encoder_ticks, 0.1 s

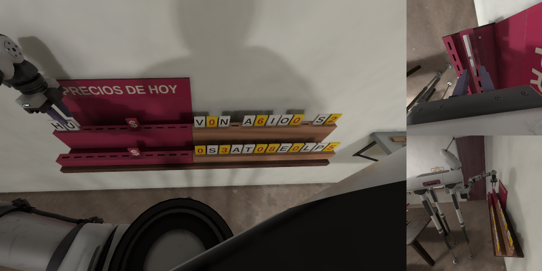R joints -64 101 83 73 80 100 101, 778 269 1042, 0 -1 -100, 93 -37 0, 26. Torso joints 645. Base. Head -23 52. Camera 239 -29 1429, 56 -24 -79, -39 -92 0
1316,3200,2994,2884,2962,3182,3198,26,645,0,0,2048,1787,2642

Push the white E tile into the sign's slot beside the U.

1295,3214,2974,2967,2937,3190,3128,26,645,0,0,2048,1788,2642
